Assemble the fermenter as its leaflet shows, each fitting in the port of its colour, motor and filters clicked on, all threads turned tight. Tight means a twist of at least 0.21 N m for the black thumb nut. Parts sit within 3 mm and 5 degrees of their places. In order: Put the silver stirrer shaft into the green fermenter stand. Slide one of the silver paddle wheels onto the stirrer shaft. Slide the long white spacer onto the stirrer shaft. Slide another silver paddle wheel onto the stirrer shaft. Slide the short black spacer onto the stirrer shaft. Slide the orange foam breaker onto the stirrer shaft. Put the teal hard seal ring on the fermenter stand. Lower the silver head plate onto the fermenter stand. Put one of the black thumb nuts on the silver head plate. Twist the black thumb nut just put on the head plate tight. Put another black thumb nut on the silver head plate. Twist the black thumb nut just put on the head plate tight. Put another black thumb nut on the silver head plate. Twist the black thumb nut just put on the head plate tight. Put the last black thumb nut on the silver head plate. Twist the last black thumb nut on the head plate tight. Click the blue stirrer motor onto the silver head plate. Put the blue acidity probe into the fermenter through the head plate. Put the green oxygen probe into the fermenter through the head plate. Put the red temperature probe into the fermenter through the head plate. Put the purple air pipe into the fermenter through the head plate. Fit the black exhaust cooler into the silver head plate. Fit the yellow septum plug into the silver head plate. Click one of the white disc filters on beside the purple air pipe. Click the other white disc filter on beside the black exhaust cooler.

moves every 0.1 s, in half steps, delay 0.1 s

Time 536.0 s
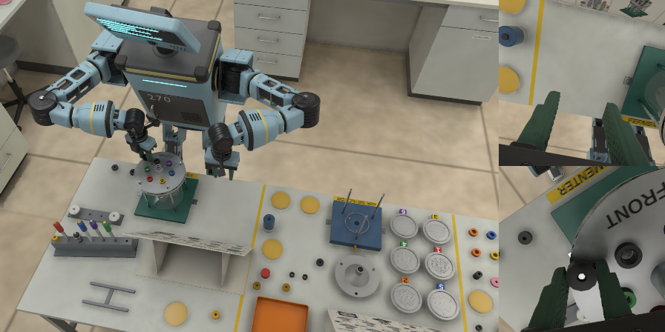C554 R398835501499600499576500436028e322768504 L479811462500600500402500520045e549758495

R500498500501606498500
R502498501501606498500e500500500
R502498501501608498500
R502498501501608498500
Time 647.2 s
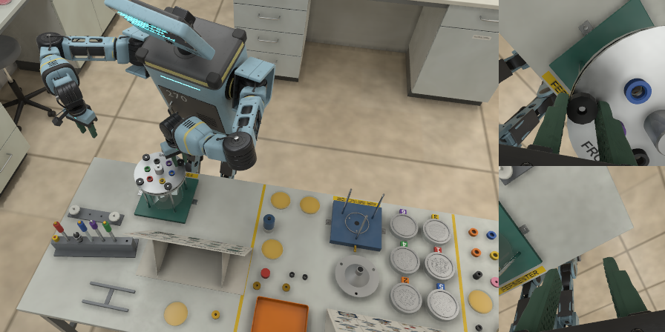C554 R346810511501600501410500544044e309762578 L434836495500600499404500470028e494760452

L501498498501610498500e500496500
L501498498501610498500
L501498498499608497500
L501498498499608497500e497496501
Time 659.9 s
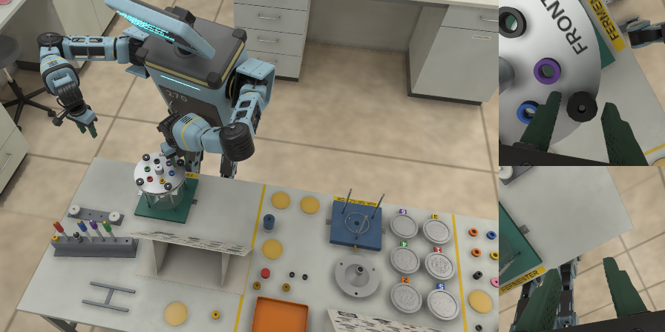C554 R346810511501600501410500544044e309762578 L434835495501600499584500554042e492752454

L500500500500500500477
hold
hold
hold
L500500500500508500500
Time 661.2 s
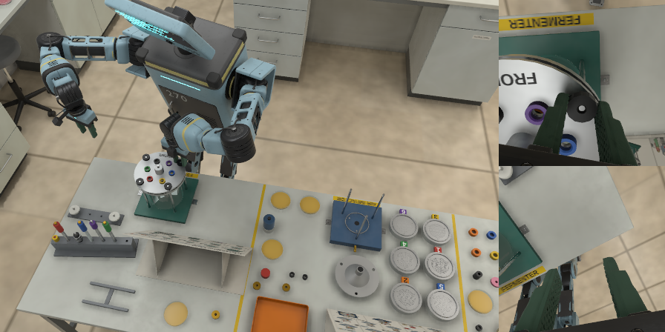C554 R346810511501600501410500544044e309762578 L434835495500600500578500437028e493753454

L502500501499608497500
L502500501499610497500e497500501
L502500501499608497500
L502500501499608497500
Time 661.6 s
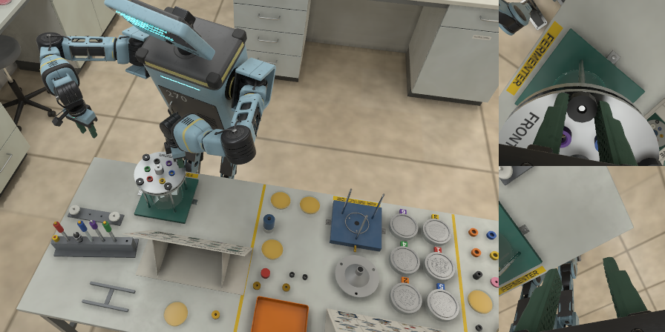C554 R346810511501600501410500544044e309762578 L434835495500600500507500400028e493754454

L502500501499610497500e498502499
L500500500499610497500
L500500500499608497500
L500500500501608498500e500500500
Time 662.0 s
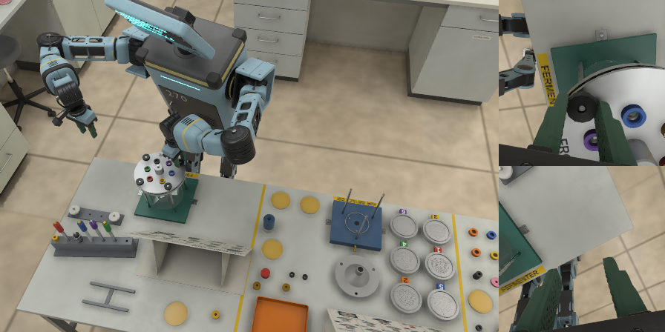C554 R346810511501600501410500544044e309762578 L434835495500600499439500421028e493755454

L500500500501608498500
L500498500501606498500
L500498500501608498500e501502498
L500498500501610498500
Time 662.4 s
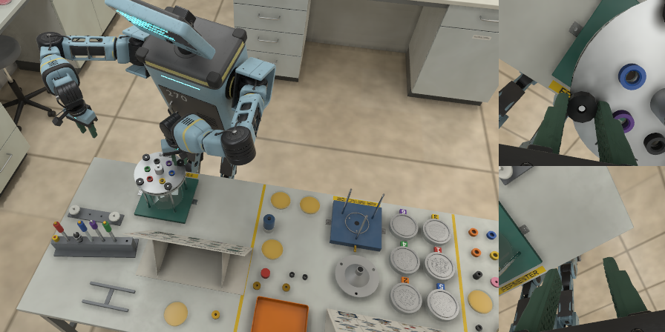C554 R346810511501600501410500544044e309762578 L434835495500600499400500500028e494755453

L500498500499610497500
L500498500499602497500e497498501
L500498500501566498500
L502500501501526498500
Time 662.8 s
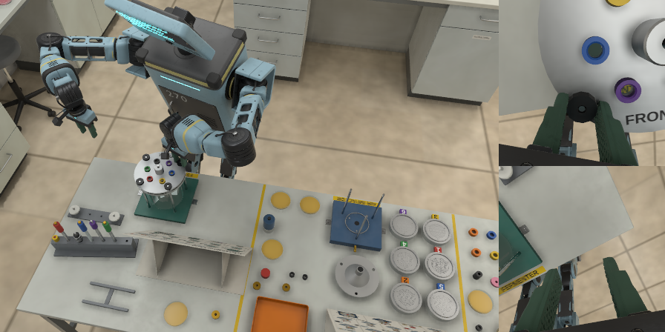C554 R346810511501600501410500544044e309762578 L434835495500600499422501563029e494756453

hold
hold
hold
hold
L500500500500502500515
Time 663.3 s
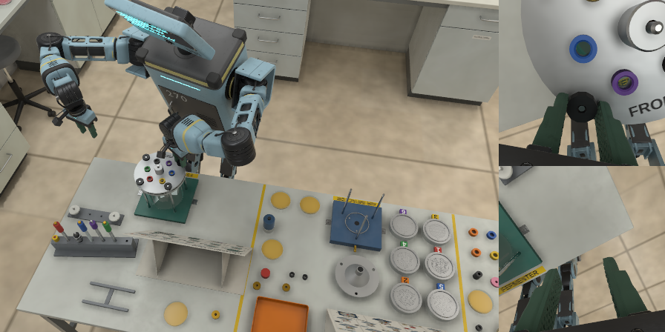C554 R346810511501600501410500544044e309762578 L434835495501600499430501571029e494756453

hold
hold
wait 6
L500502500
hold
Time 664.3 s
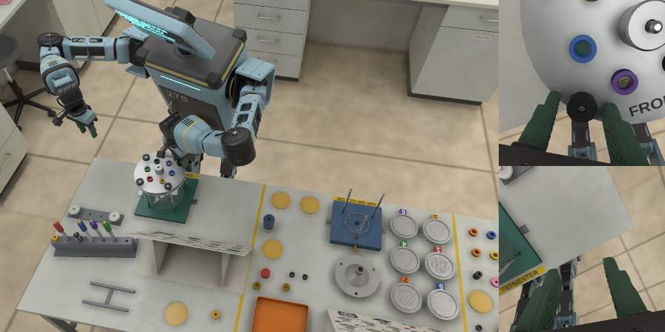C554 R346810511501600501410500544044e309762578 L434835495501600499430501572044e493756453

hold
hold
L506476496
L518454491502498501522
L547462476502496501500
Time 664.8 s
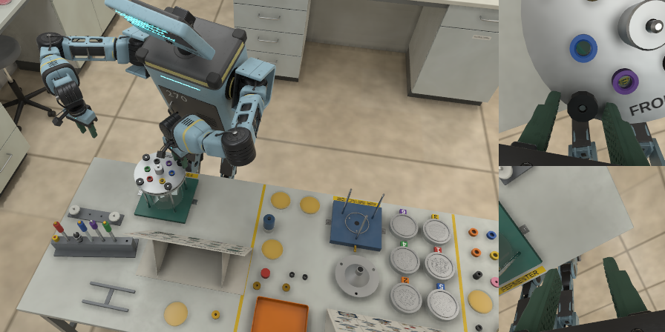C554 R346810511501600501410500544044e309762578 L435832494500600500430501572044e497753453

L575486463500494500500e601490501
L590504454500492500500
L590514454500492500500
L588528455500492500500
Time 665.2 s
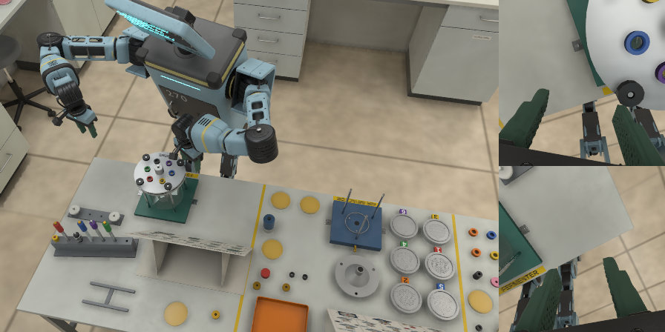C554 R346810511501600500410500544044e309762578 L448829487500600500427500568066e515753454

L585534456498492499500
L584536458499492497500e599528534
L585538456500492500500e600528545
L585538456500494500500
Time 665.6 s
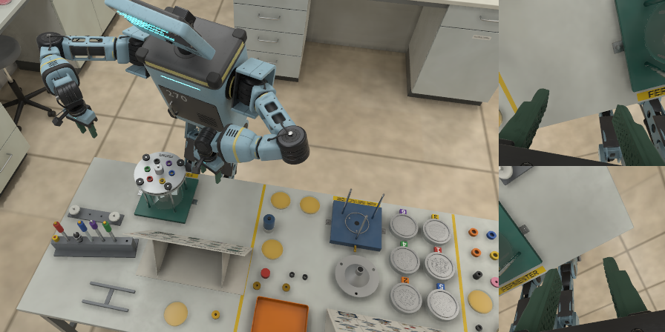C554 R346810511501600501410500544044e309762578 L469837477500600500423500563066e545762462

L585536456498494499500
L583536455498492499500
L583538455500492500500
L585538456501492498500
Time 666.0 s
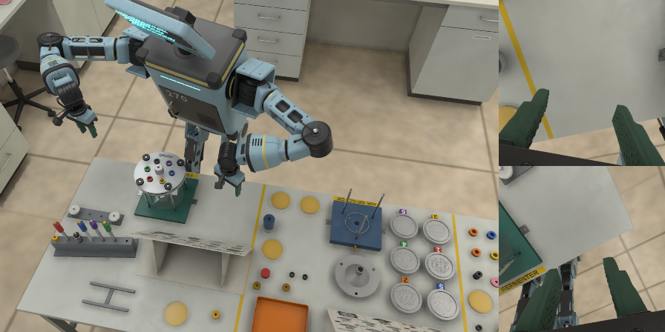C554 R346810511501600501410500544044e309762578 L488845467499600500419499559066e564770476

L585536456499492497500
L585536456498492499500
L584536458500492500500
L581536459500492500500
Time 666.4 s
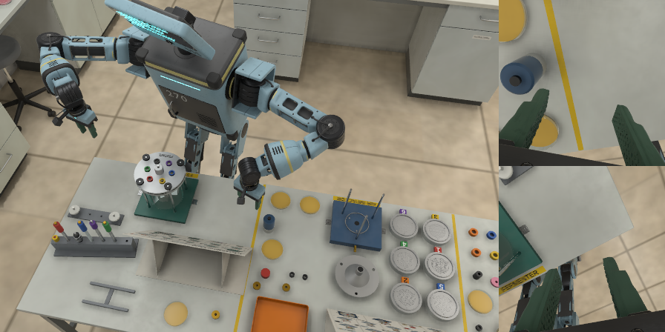C554 R346810511501600501410500544044e309762578 L506853457500600500416500554066e574775489

L576534461498494499500
L559526468498496499500
L542516478500496500500
L521508488
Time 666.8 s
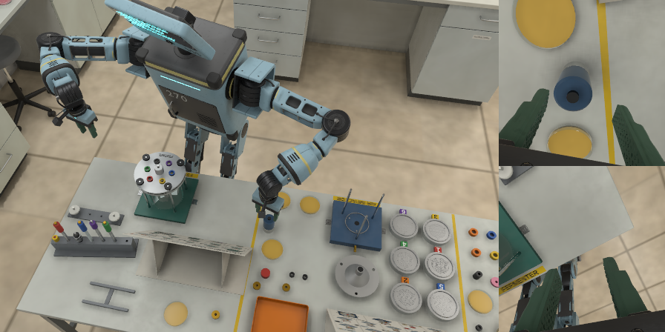C554 R346810511501600501410500544044e309762578 L520859450500600500414500551066e577777494

hold
hold
hold
hold
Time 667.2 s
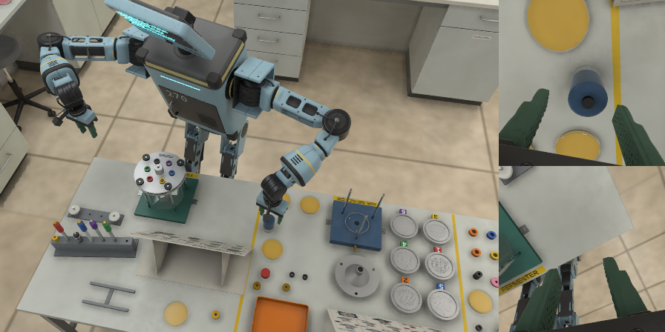C554 R346810511501600501410500544044e309762578 L523861449500600500414500550066e578777495

L497516507
L493532510
L494536508
L499534502
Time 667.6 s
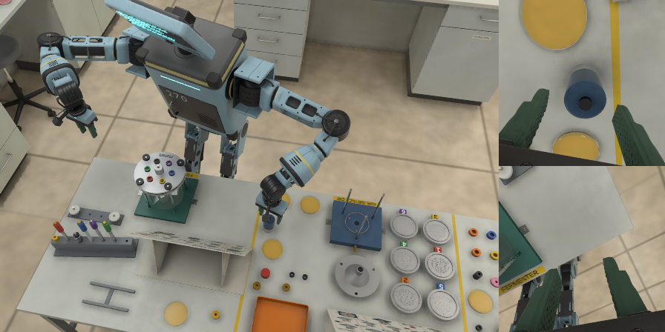C554 R346810511501600501410500544044e309762578 L522865450500600500414500550066e577777493

L500534500
L500532500
L501530498
L500528500
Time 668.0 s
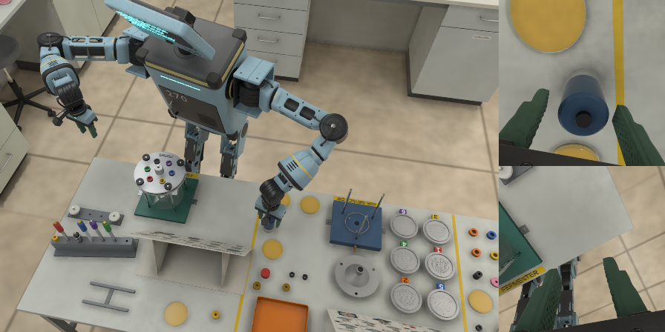C554 R346810511500600501410500544044e309762578 L522872450500600500414500550066e575777489

L500518500
hold
hold
L500498500498500499460
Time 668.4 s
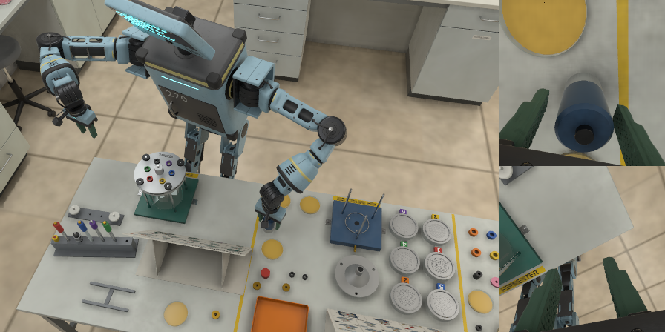C554 R346810511501600501410500544044e309762578 L522875450500600500414500550066e574778488

L500500500498500499460
L500500500500500500460
L500500500502500501460
L500500500500500500490
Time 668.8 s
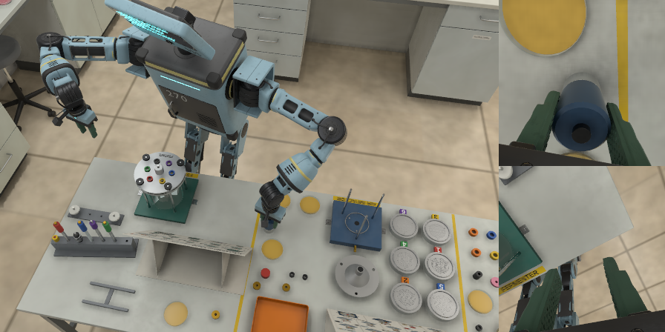C554 R346810511501600501410500544044e309762578 L522875450500600500414500550045e574778488

L500500500500500500490
L500500500500500500490
hold
hold
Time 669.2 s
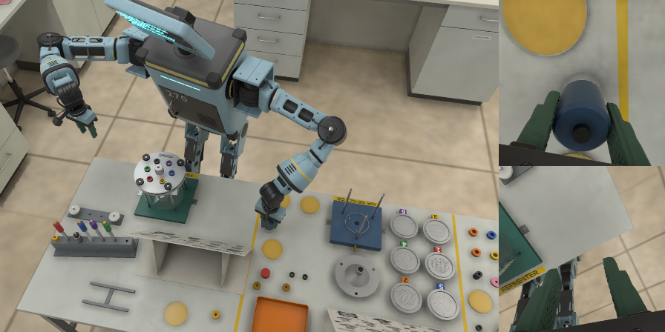C554 R346810511501600501410500544044e309762578 L522875450500600500414500550045e574778488

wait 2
L492472503
L480444506
L451432514
L426432525
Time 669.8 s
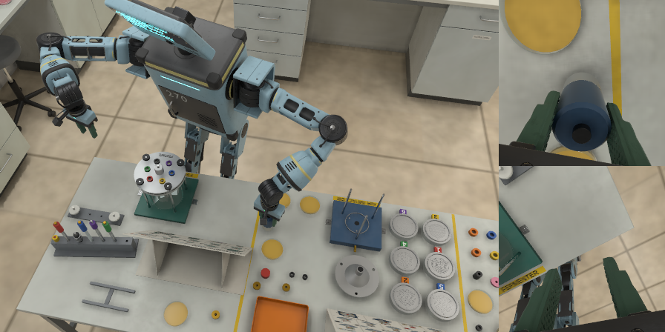C554 R346810511500600501410500544044e309762578 L520870451500600500414500550045e575777490

L411434529
L409436528
L411438529
L411438529
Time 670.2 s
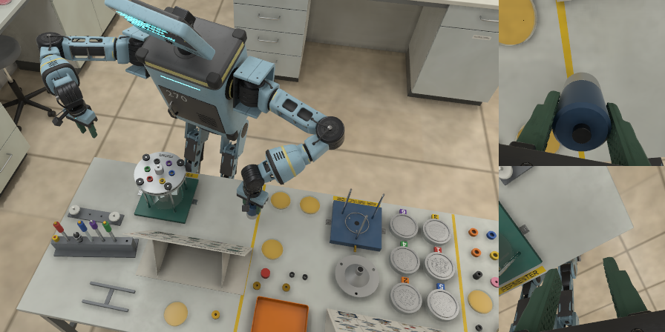C554 R346810511500600501410500544044e309762578 L500854457500600500414500550045e568774480

L411438529
L408436530
L410438530
L411438529
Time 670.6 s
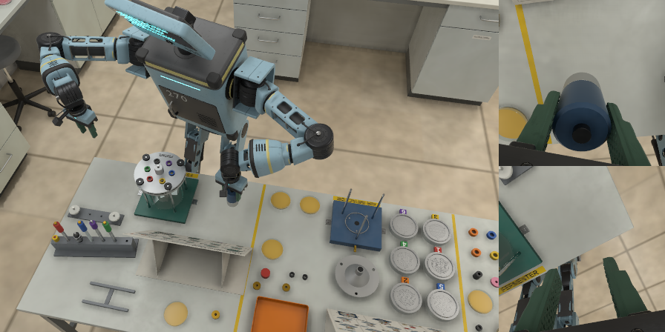C554 R346810511500600501410500544044e309762578 L483842463500600500413500550045e558771470

L409438528
L411438529e409460454
L410438530e405456462
L408438530e404454470
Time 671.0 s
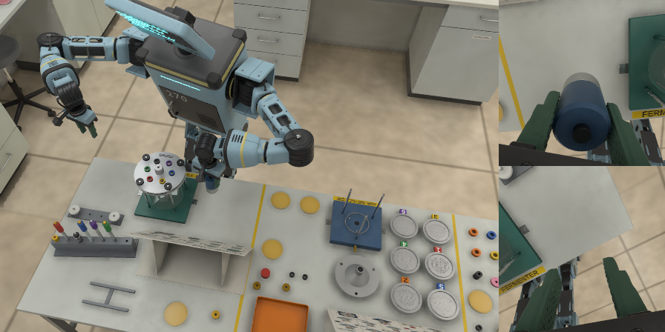C554 R346810511500600501410500544044e309762578 L464829469500600500413500550045e539764459

L408444530
L406452531
L403460532
L398466533e390472499
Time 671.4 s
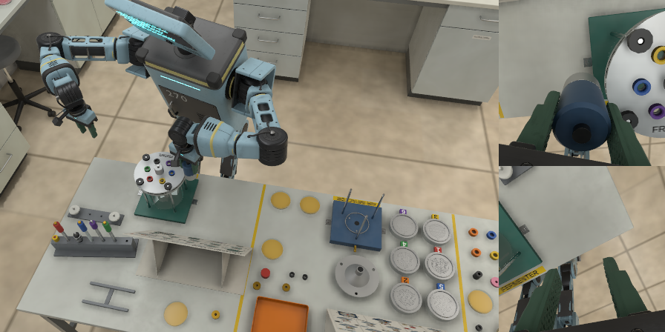C554 R346810511500600501410500544044e309762578 L441816477500600500413500550045e511754453

L398476533e391476506
L403482532e399482512
L422492525
L443498517
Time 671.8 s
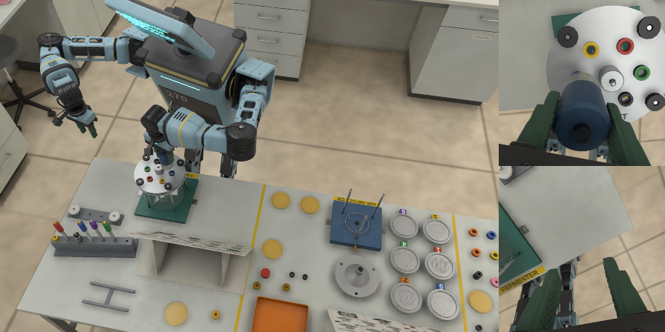C554 R346810511501600501410500544044e309762578 L419812484500600500413501550045e489750455

L472502509
hold
hold
L502498501
